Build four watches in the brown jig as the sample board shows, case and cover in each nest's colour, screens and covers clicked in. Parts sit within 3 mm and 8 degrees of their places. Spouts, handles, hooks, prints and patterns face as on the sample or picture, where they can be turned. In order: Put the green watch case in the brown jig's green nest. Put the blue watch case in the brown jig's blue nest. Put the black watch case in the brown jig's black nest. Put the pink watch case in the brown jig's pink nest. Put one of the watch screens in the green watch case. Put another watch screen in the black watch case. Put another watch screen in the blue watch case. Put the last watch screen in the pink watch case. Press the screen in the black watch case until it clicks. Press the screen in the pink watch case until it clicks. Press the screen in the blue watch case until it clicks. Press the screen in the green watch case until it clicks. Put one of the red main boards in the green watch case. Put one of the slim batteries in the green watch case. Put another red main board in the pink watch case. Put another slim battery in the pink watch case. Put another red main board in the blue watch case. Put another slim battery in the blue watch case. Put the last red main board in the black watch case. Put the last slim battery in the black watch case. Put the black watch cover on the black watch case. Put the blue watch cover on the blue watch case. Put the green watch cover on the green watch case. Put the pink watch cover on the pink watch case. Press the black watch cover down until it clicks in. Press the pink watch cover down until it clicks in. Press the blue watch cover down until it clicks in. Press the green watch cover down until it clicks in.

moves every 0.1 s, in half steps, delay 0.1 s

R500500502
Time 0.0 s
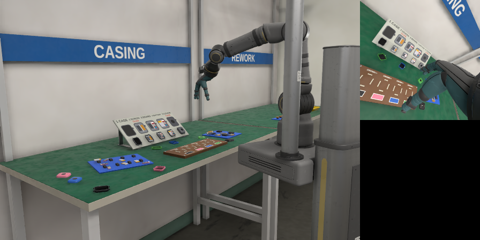C509 R522535602500600500452500588080t513490603i518589604m503590605e604471543

B501504505
B503514517
B505528535
B507541551
R496500498 B508551564
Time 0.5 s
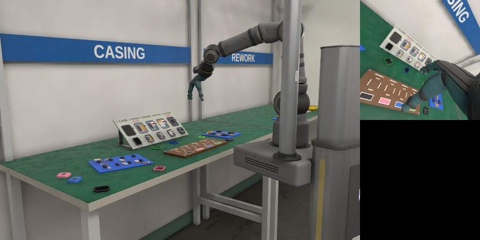C509 R512535595500600500447500585080t513490603i518589604m503590605e599471542

B508557571
B508558573
B508555570
B508548562
B507538548
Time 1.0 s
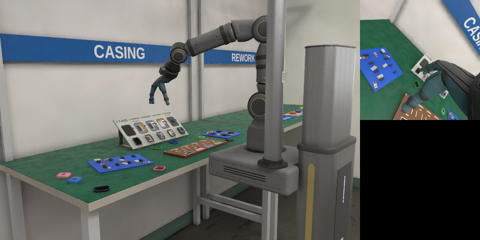C509 R471535553500600500427500568080t513490603i518589604m503590605e568471524

B505525531
B502511514
hold
hold
hold
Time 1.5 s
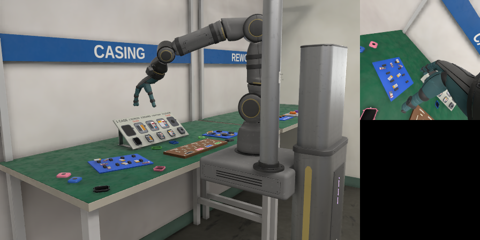C509 R464534544500600500423500564080t513490603i518589604m503590605e562471519

hold
hold
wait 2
Ri499500500m500493500
Ri497500500m500474495
Ri496500500m501455478
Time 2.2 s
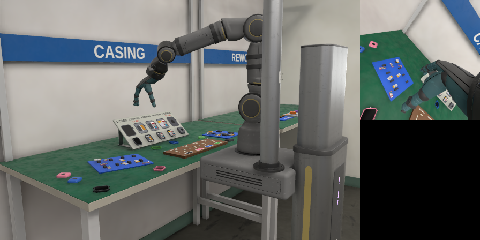C509 R464535543500600500423500564080t513490603i517589604m503586605e562471519

Ri496500500m502455461
Rm501472463
Rm500490477
Rm501498494
Rm500500497
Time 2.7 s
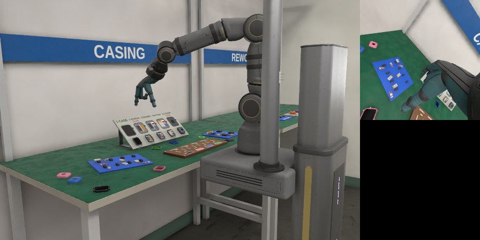C509 R464535543500600500423500564060t513489603i513588604m505537564e562471519

R500500504t500503501i500497501
R500504512500504500500t500508501i500492498m500500498
R503510526500508500500t500511497i500488493
R506522552500514500500t500512493i500488489
R507532578500520500500t500511488i500490488
R510544608500530500500t500509489i500497494
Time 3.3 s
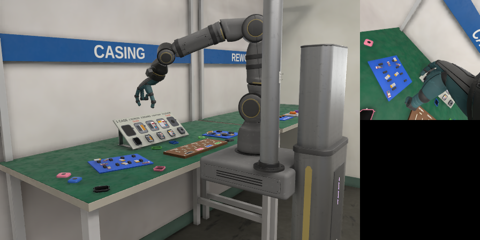C509 R464537548500600500426500568039t513503600i513573597m505537563e561471520

R513554630500538500500t500504493i500497496
R514562646500542500500t500504499i500497499
R516564653500544500500t500511499i501488496m500500498
R516566655500544500500t500502500i500499500m500500499
R516564655500544502500t500499498i500503500m500500501
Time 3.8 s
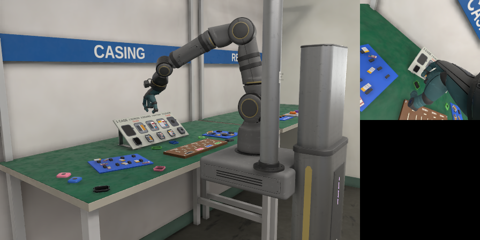C509 R466548575500600499447501585023t513514592i514563591m505537562e553472528

R516558653502544502500m500500501
R516550647502542500500
R513542630502538500500
R510538608502532500500
R509538578502524500500
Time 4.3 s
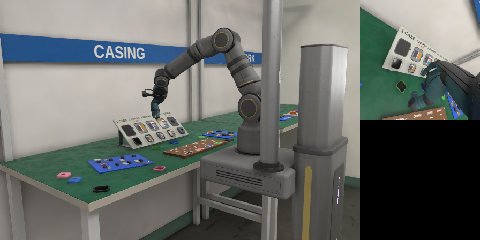C509 R469559604500600499474501596029t513510591i513569591m505537562e541479542

R506534554502516500500
R503524528
hold
hold
hold
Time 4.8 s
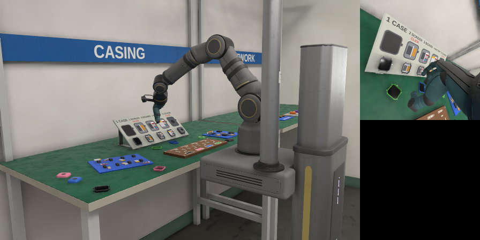C509 R470565613500600500483500598029t513510591i513569591m505537562e536484548

R500502500
R500510500e502510502
R500524500e502526502
R502544502e502544502
R502560502e500556502
R502568502e498560502
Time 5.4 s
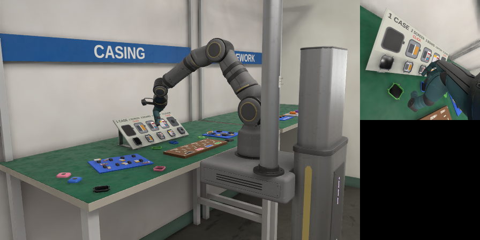C509 R470571613500600500483500598029t513510591i513569591m505537562e536489549

R500568500e496560502
R500560500e498556500
R500554500e500554500
R500550500e502554500
R500550500e502554500
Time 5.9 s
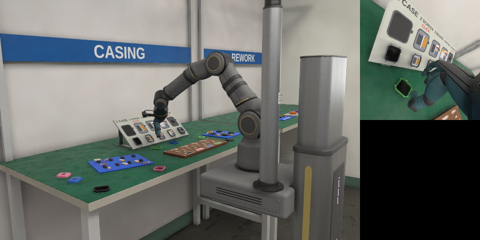C509 R470582613500600500483500598029t513510591i513569591m505537562e535499549

R500542502e504552498
R502528502e504538498
hold
hold
hold
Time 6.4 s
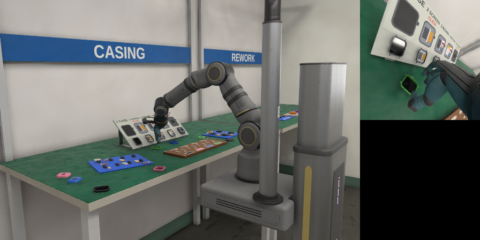C509 R470589613500600500483500598029t513510591i513569591m505537562e536508548

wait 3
R498514500
R498528500
R498538500
R498540500
R498532498
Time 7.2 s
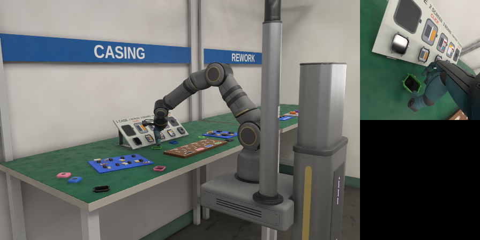C509 R469593613500600500483500598029t513510591i513569591m505537562e534509549

R500526498
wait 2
R500506502
hold
Ri499500500
hold
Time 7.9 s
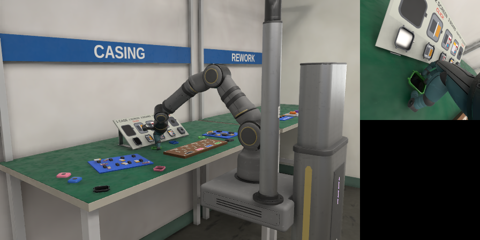C509 R469596612500600500483500598029t513511591i513569591m505537562e533510550

R500504502t499499500
R500500502
R500498502
hold
R502498500t500499500
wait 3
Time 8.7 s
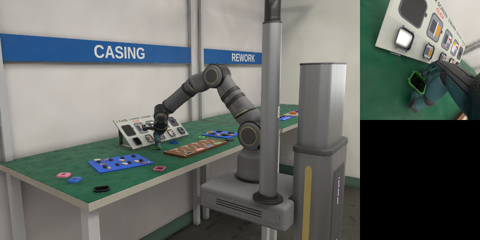C509 R469596612500600500483500598031t512509591i513569591m505537562e533510550

R500498502t501502500i501497500
Rt501505500i501495500
hold
Rt500505500i500495500
Rt500504500i500495500
Ri500495500
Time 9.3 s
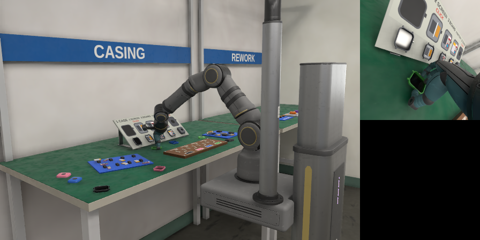C509 R469596613500600500483500598023t513514591i514563591m505537562e533510550

Rt500499500i500499500
Rt500500499i500499499m500500498
Ri500497499m500500497
Rt500503499
Rm500500497
hold
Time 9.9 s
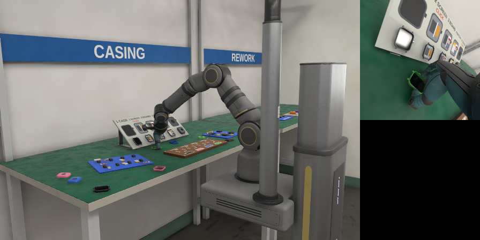C509 R469596613500600500483500598022t513515590i514562591m505537559e533510550

Rm500500498
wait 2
R500492500
R502482500
R510466504498502500500
R522454507498508500500
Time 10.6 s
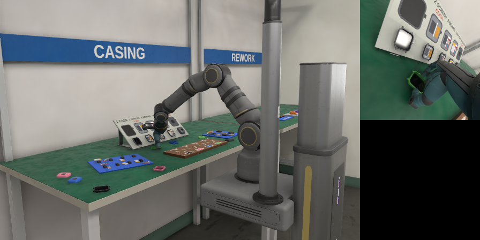C509 R469594612500600500483500598021t513515590i514562591m505537557e534509549

R545444514500516500500
R567440519500526500500
R597442528500536500500
R619448533500546500500
R636464539500552500500
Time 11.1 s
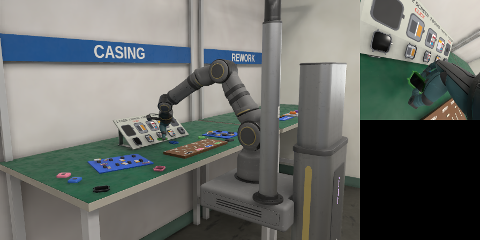C509 R478585615500600500495500600021t513515590i514562591m505537557e540505546

R644482538500554500500
R646502540500556500500
R646514540500556500500
R644526540500556498500
R640532540498554498500
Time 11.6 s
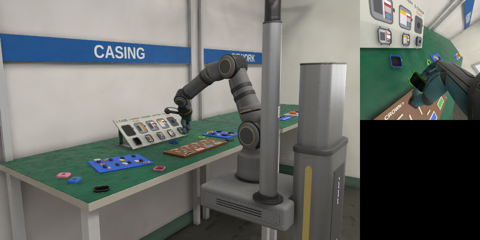C509 R510581625499600500535500593021t513515590i514562591m505537557e548501544

R623538535498548498500
R603536530500540500500
R575530521500528500500
R551520514502520500500
R528510509
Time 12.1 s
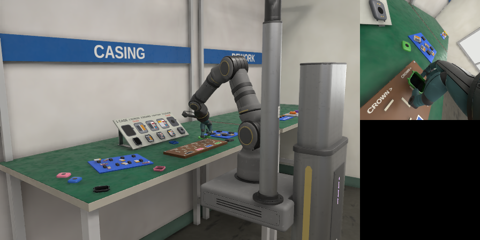C509 R531588631499600500560501580021t513515590i514562591m505537557e549502547

hold
hold
hold
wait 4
R498508498500502500500
R498516498
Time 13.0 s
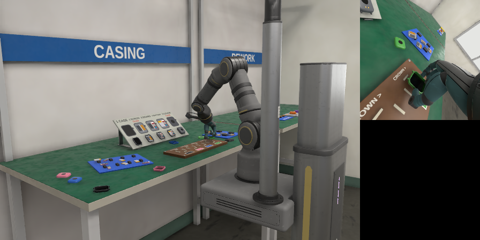C509 R534589632500600500564500577021t513515590i514562591m505537557e549503548

R498520498
R500518498500502500500
R500512500
R500508500
hold
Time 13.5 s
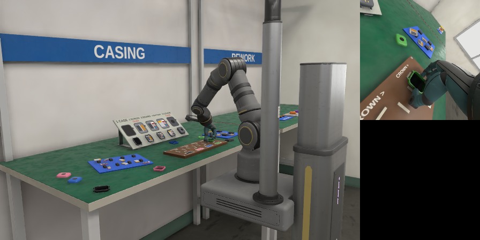C509 R534593632499600500565500576021t513515590i514562591m505537557e547504549

hold
Rt500501500i500498499
Rt500501500i500499500
Rt500499500i500501500
Rt500498500i500501500
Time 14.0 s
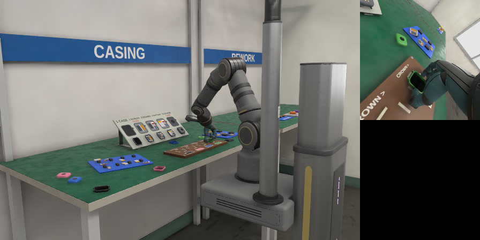C509 R534593632500600501565500576022t513515591i514563591m505537557e547504550

Rt500497500i500502500
Rt498497500i499503500
Rt498496500i499505500
Rt498496500
Rt500497500i499504501
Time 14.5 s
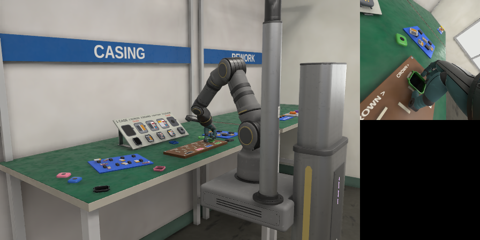C509 R534593632499600501565500576028t511511591i513566591m505537557e547504550

Rt501500500i500502500m500500502
Ri500501500m500500503
Rt501501500i500499500m500500504
hold
Rm500500502
hold
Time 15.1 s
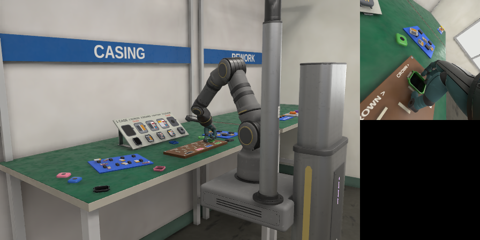C509 R534593632499600501565500576029t512510591i513568592m505536562e547504550

hold
R500494500i500501500
R498486500
R490472502
R478462505500502500500
R452454508500506500500
R426454513500510500500
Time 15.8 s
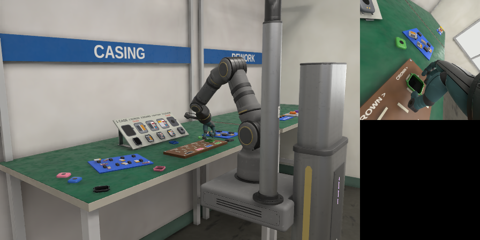C509 R532589632499600501566500576030t512510591i513569592m505536562e548503549

R395464518500516500500e461532534
R373478521498518500500
R357498524498520500500
R355516524498520500500
R367528521500518500500
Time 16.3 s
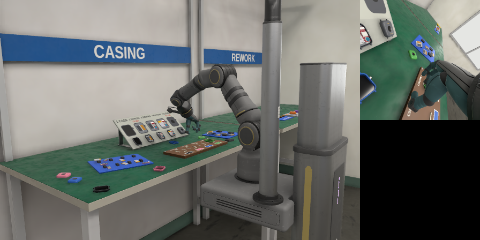C509 R509583635500600500574500568030t512510591i513569592m505536562e539510555

R387532519500516500500
R418526513502512500500
R446518510
R472508505
hold
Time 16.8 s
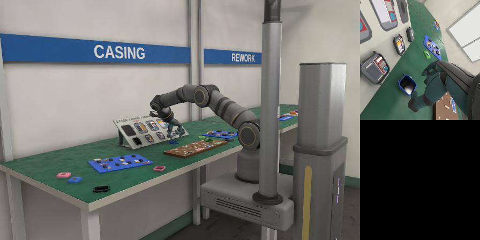C509 R490589638501600500580500560030t512510591i513569592m505536562e524531564

R496500502
hold
hold
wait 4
R500510500
R500522500
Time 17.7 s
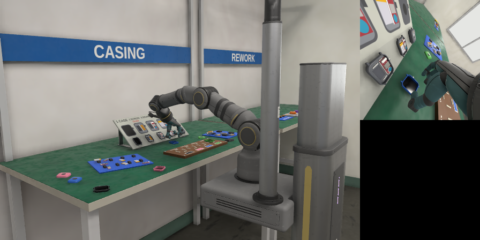C509 R489589638500600500580500560030t512510591i513569592m505536562e524532564

R500532502
R500534502500502500500
R502528502
R500520500
R500512500
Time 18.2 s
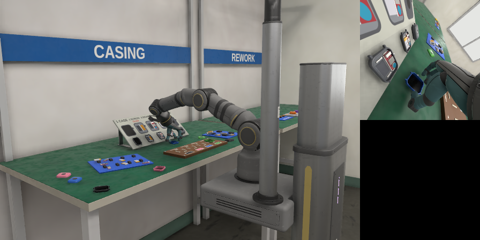C509 R489595638500600500580500560030t512510591i513569592m505536562e523534565

R500506500
hold
hold
Rt501503500i500497500
Rt501506500i500495500
Ri501495500
